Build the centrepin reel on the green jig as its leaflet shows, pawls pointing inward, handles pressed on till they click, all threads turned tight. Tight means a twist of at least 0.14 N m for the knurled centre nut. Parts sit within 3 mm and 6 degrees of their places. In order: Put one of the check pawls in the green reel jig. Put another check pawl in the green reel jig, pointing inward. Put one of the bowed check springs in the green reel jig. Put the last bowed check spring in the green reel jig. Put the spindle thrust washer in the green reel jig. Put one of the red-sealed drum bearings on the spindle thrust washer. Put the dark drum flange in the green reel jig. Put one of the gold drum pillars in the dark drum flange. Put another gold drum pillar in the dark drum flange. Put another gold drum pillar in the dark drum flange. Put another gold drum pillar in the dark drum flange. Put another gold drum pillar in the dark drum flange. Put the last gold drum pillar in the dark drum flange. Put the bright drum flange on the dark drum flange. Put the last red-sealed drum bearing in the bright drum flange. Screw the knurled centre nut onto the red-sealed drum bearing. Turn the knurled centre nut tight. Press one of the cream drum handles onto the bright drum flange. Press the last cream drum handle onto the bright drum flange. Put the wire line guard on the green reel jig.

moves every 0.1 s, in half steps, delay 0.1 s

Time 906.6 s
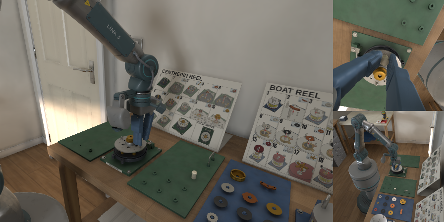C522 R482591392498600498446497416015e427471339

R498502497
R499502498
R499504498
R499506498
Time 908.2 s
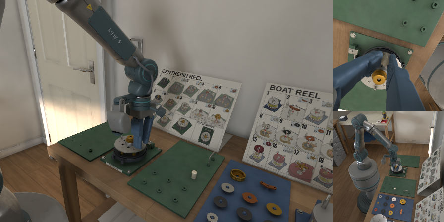C522 R482594392498600498446497416015e429472341

R498522497
R496522498
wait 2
R496514498
R496504498
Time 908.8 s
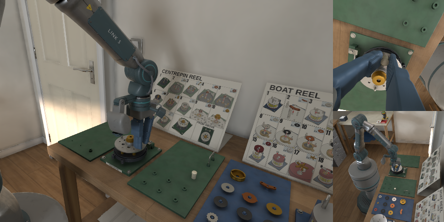C522 R482594392499600498446498416014e429472341

R496496498
R496490498
R498488497
hold
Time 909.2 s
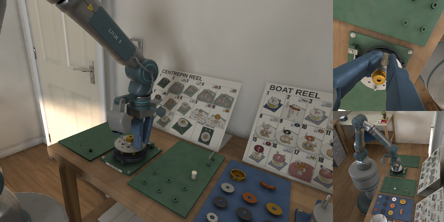C522 R482594392498600497446497416015e428472340

hold
R499498498
R499502498
hold
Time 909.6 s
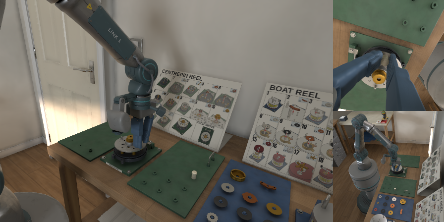C522 R482594392498600497446497416015e428472340

R498500497500500500510
R498498497500500500507
R499498498
hold
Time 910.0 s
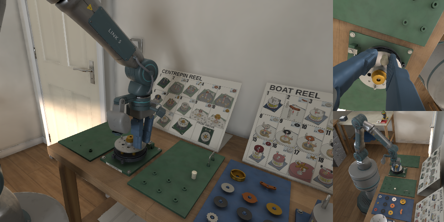C522 R482594392498600498446497416025e428472340

hold
R498498494
R497498492
hold
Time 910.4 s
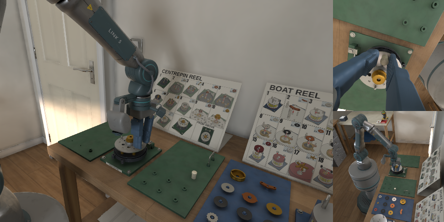C522 R482594392498600498446497416022e428472340

hold
hold
R498478497
R501458497
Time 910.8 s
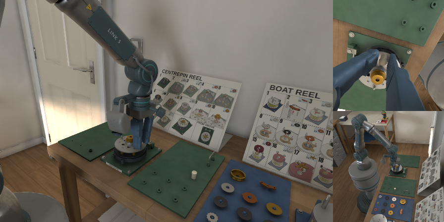C522 R482594392498600498446497416022e428472340

R513460491
R532478484500500500503
R559494474
R580502465501500497500
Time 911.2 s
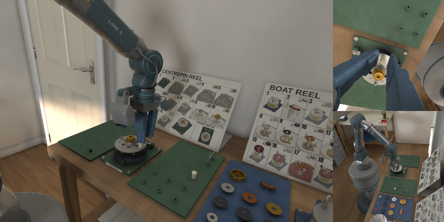C522 R486587390498600498446497416024e427471338

R590510459
R592516458
R593522460502500499500
R593526460
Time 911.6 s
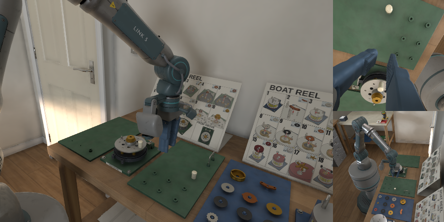C522 R506590382498600499446498416025e437474340

R587530461501502497500
R577532465
R556530473
R534526483501500497500
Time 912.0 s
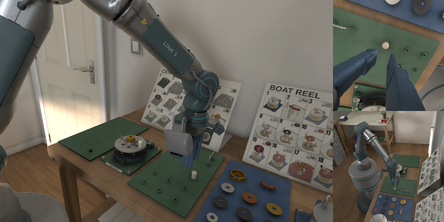C522 R523596375498600500446499416025e451480341

R514514493
hold
hold
hold
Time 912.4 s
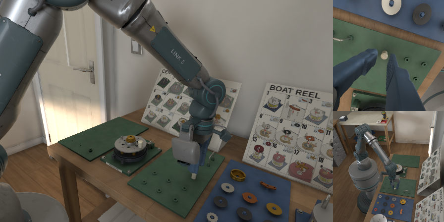C522 R527600373499600500446499416025e456482341

hold
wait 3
R498510501
R498522501
R499526498
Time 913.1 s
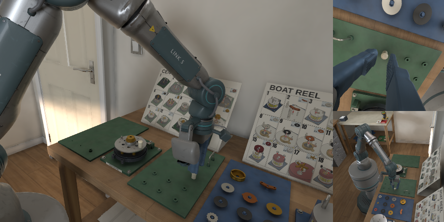C522 R527601373499600500446499416025e456482341

R499524498
R500518500
R501512502
hold
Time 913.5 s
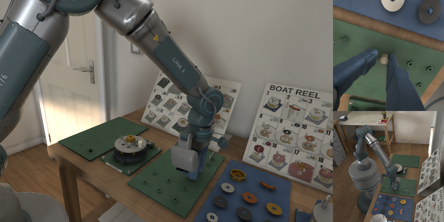C522 R527606373499600500446499416025e458484343

hold
R499498498500500500488
hold
hold
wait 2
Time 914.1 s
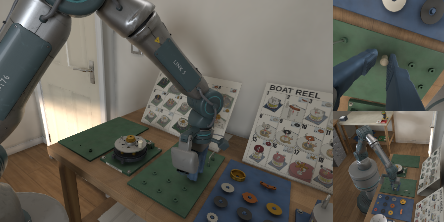C522 R528608373499600500446499416025e459485343

hold
hold
R499498498500500500495
hold
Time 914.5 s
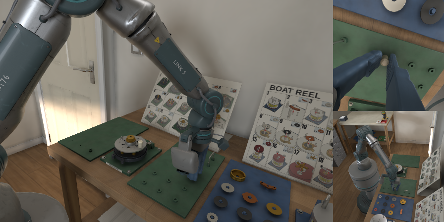C522 R528608373499600500446499416016e459485343

hold
R497494499
R496488501
R483472507
R467456515
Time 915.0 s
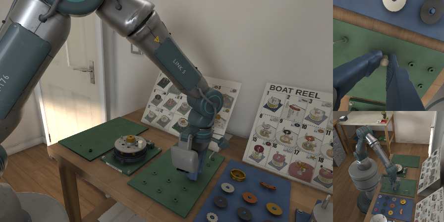C522 R527607374499600500446499416015e459484343

R443446526
R422448534
R412452541
R409456543499500503500
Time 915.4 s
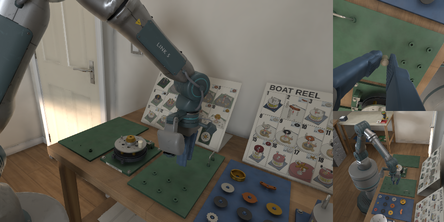C522 R516597379500600499445499416015e447478342

R407462544
R407466544
R404470544499498503500
R404472544
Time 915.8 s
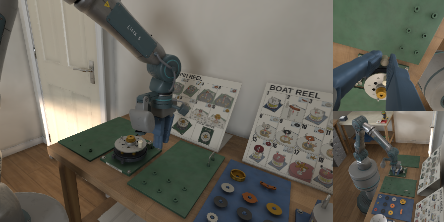C522 R497589389499600499445499416015e433473340

R403478546499500503500
R403486546
R408500543
R419512536
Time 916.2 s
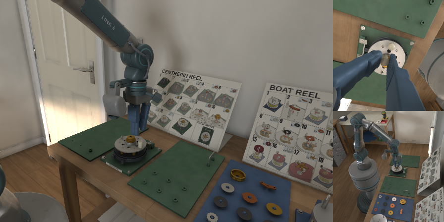C522 R476584399499600497446497416015e423471338

R444524524
R470528512
R489520505
hold
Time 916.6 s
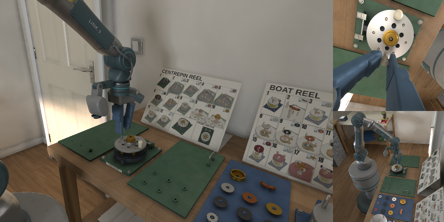C522 R463589404499600497446497416015e421471340

hold
hold
R499500498
R499504498
R498506497
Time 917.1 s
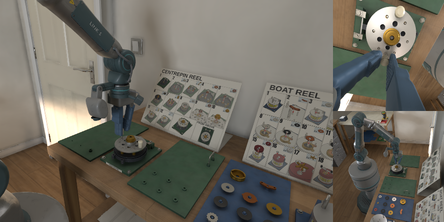C522 R463590405498600498446497416015e421471341

R498506497
R499504498
R501504497
R501502497
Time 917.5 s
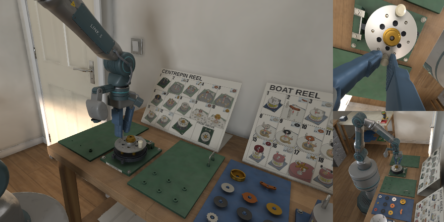C522 R463592405498600498446497416015e422471342

R499502498
R499504498
R498508497
R498506497
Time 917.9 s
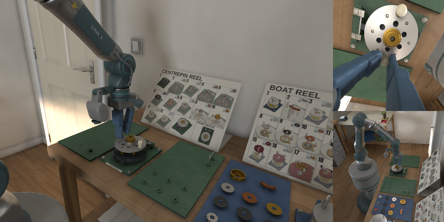C522 R463593405498600498446497416015e422471342

hold
hold
R499498498500500500490
hold
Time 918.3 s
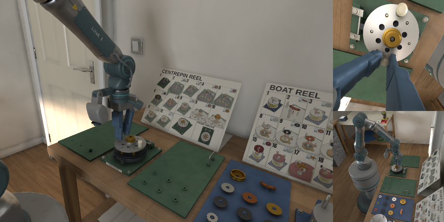C522 R463594405498600498446497416015e423471343

hold
hold
R499502498
R501508497
R501514497
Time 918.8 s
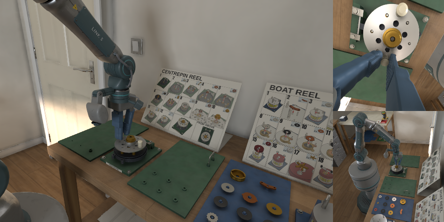C522 R463594405498600498446497416015e423471343

R501520497
R499522498
hold
hold
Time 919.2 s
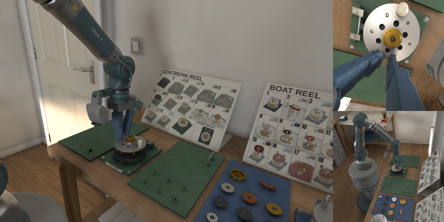C522 R463594405499600498446498416015e423471343

hold
R500512496
R500504496
R500496496
R500490496
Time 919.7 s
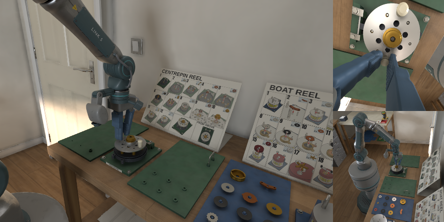C522 R463594405498600498446497416015e423472343

R498488497
hold
hold
R498498497
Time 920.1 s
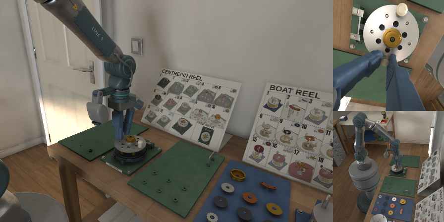C522 R463594405498600498446497416015e422471343

R498500497
R498500497
R498500497500500500510
R499500498500500500507
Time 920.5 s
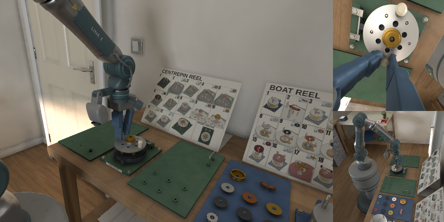C522 R463594405498600498446497416015e422471343

R499498498
hold
hold
R498498494
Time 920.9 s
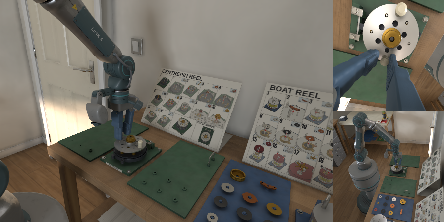C522 R463594405498600497446497416022e422471343

R496498493
hold
hold
hold
R501476497
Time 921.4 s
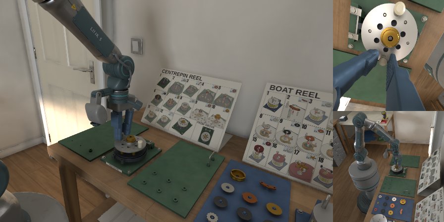C522 R462594404498600497446497416022e422471342

R502458496500500500534
R515458493
R534472490
R563484488
